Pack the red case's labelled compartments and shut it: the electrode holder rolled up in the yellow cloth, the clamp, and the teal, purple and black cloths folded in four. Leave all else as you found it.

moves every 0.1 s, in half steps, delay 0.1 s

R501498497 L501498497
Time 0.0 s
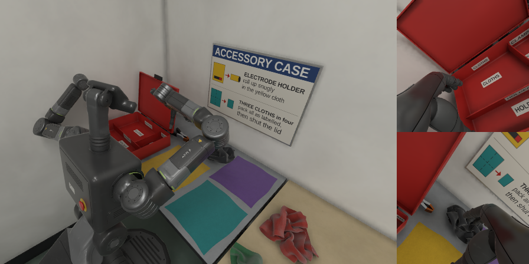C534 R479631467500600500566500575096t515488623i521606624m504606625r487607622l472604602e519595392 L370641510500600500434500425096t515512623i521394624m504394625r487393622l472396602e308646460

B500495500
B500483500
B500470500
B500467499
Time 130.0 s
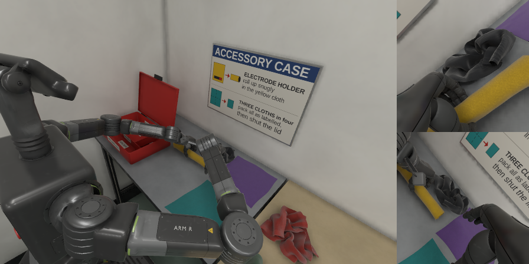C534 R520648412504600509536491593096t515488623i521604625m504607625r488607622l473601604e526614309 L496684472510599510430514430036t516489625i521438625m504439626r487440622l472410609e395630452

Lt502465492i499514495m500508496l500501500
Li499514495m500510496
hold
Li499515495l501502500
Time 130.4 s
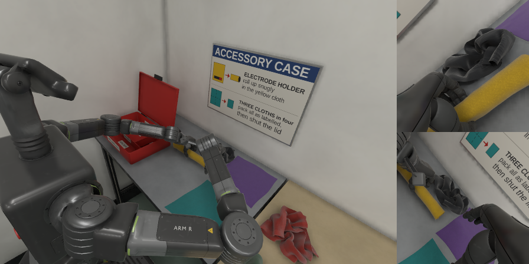C534 R520648412504600509536491593096t515488623i521604625m504607625r488607622l473601604e526614309 L496684471510599510430514430034t516487624i521438625m503438626r487439622l472411609e395630452

Lt502466492i499516495m501511496
hold
Lm501512496l500502500
Lt502465491i500517494
L497498499
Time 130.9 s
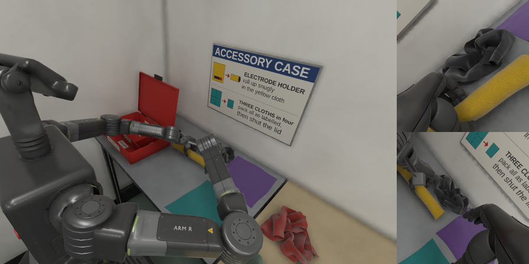C534 R520648412504600509536491593096t515488623i521604625m504607625r488607622l473601604e526614309 L496684472510599510430514430033t516486625i520438626m503438626r487439622l472414609e395630452

L496492498m501513495l500501500
L495486496l500501500
L495478496l500501500
R497496499 L495472496i499518494l500501500
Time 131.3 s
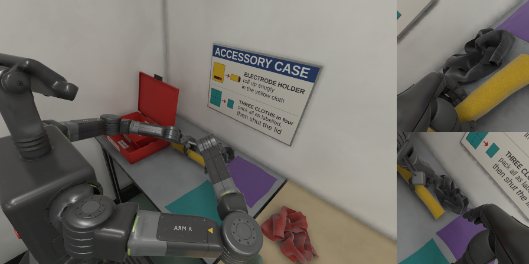C534 R520649412504600509536491593096t515488623i521604625m504607625r488607622l473601604e526614309 L496684471510599510430514430033t517486625i521438626m503438627r487440622l472416609e394630452

L494468494l500501500
L491464494
L490464492498500501500t500464491l500501500
L490468492497500502500i499519493m501513495
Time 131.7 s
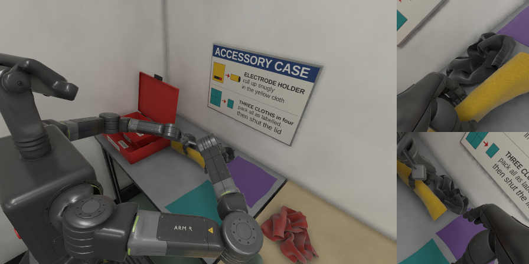C534 R520648412504600509536491593096t515488623i521604625m504607625r488607622l473601604e526614309 L495677470510599510430514430033t518486625i521437626m503439627r487441622l472417609e393627454

L488472491496498505500
L485472490m501514494l501501500
L485470490498500504500m501514494e495480508
L484472489496500505500e495480508
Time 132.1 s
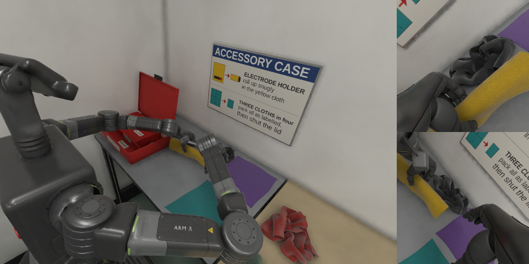C534 R520648412504600509536491593096t515488623i521604625m504607625r488607622l473601604e526614309 L493672468507599508430511429033t518486625i521437626m503439627r487441622l472418609e392625455

L487472489l500501500e497484507
L488476491497500502500e496490505
L491480494497500502500e499490503
L491486494l500501500
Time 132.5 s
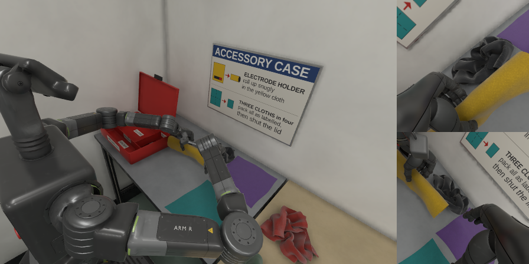C534 R520648412504600509536491593096t515488623i521604625m504607625r488607622l473601604e526614309 L490668466506600506430508429033t518486625i521437626m504439627r487441622l473419609e391622456

hold
L497494499
Ll500501500
hold
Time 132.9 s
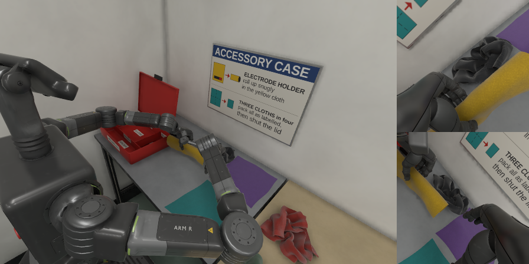C534 R520648412504600509536491593096t515488623i521604625m504607625r488607622l473601604e526614309 L490667466505600505430507429033t518486625i521438626m504439627r487441622l472420609e390622456

hold
Ll500501500
hold
Ll500501500
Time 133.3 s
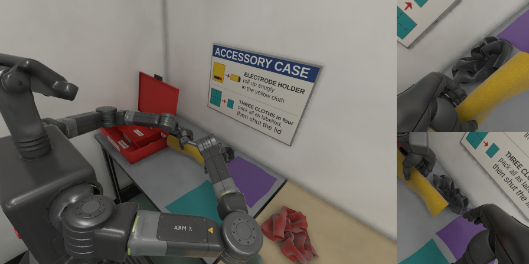C534 R520648412504600509536491593096t515488623i521604625m504607625r488607622l473601604e526614309 L490667466505600505430507429033t518486625i521438626m504439627r487441622l472421609e391622456

Ll500501500
hold
Ll500501500
Ll500501500
hold
L496494498l500501500
L491488494l500501500
L483480487498500501500
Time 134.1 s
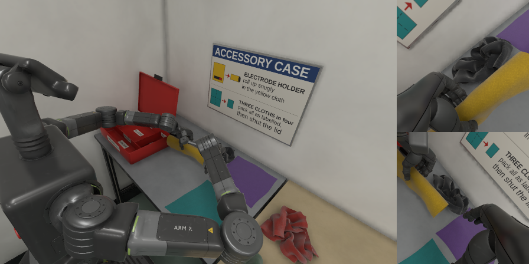C534 R520648412504600509536491593096t515488623i521604625m504607625r488607622l473601604e526614309 L489666465505600505430507429033t518486625i521438626m504439627r487441622l472423609e391622456

L474470481498500504500l500502500
L468462475498500504500
L465456472498500504500i499519493
L463456469496500505500l501502500
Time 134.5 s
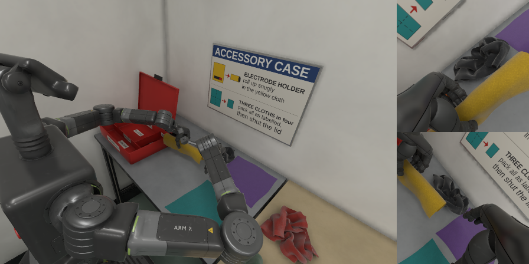C534 R520648412504600509536491593096t515488623i521604625m504607625r488607622l473601604e526614309 L484661461503600503430505429033t518486625i521438626m504439627r487441622l472425609e388620458

L457458472496500505500
L456464477496500505500
L451472488495500503500l500501500e465484512
L446478495495500503500e461482512
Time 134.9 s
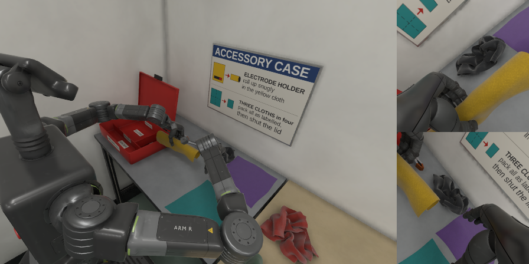C534 R520648412504600509536491593096t515488623i521604625m504607625r488607622l473601604e526614309 L476653456500600501430501429033t518486625i521438626m504439627r487441622l473426609e383617460

L439484504l500501500
L438490509498500504500l500501500
L436494513498500504500
L436496513498500504500l500501500
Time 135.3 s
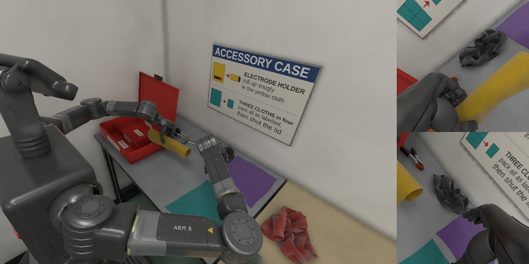C534 R520648412504600509536491593096t515488623i521604625m504607625r488607622l473601604e526614309 L462651457498600498430498429033t518486625i521438626m504439627r487441622l472427609e370614463

L436496513497500502500l500502500
L436494513497500502500
L436494513498500504500
L436496513498500504500l500502500
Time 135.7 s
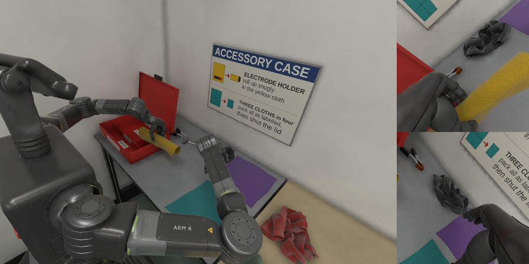C534 R519648413504600509536491593096t515488623i521604625m504607625r488607622l473601604e526614309 L450651460497600496430495429033t518486625i521438626m504439627r487441622l472429609e360614463

L437496515498500504500
L434494514498500504500
L436494513l501502500
L436494513497500502500e435484485
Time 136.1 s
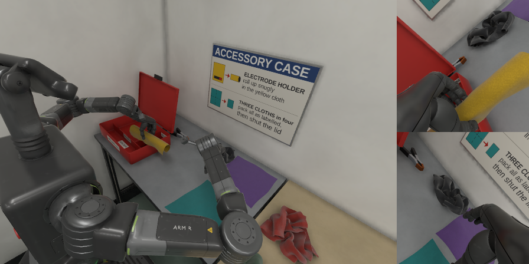C534 R519648413504600509536491593096t515488623i521604625m504607625r488607622l473601604e526614309 L437650463495600495430493429033t518486625i521438626m504439627r487441622l472431609e346613462

L437496515
L438494517498500504500m501514494l500502500
L439498518498500504500
L441498522498500504500
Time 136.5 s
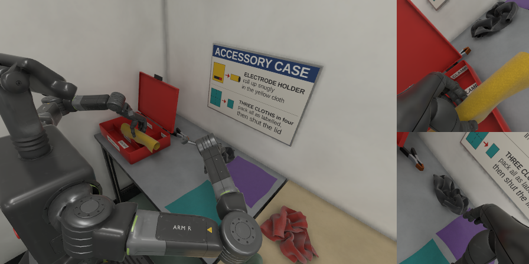C534 R519648413504600509536491593096t515488623i521604625m504607625r488607622l473601604e526614309 L424650467493600493430490429033t518486625i521438626m504439627r487441622l473433609e333610458

L444500527498500504500l500502500
L446500530497500502500
L445502533497500502500
L446502535t500463490l500502500
